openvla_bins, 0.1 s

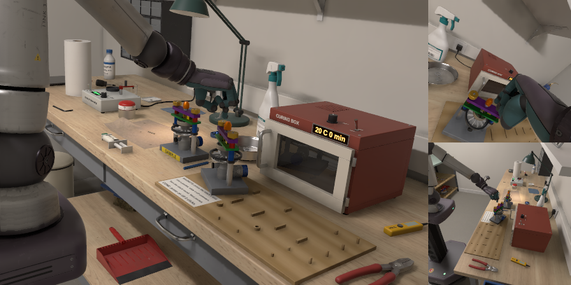R 23 -66 1060, 28 85 46, 93 -36 10, 0, tips 21 44 81, 17 48 124, 6 44 74, -10 40 67, -22 39 60. Base. Camera 456, 7 -95 -31

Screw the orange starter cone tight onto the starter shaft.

129 130 130 128 128 128 0 128 128 128 128 128 128 128 128 128 128 128 128 128 128 128 128 128 128
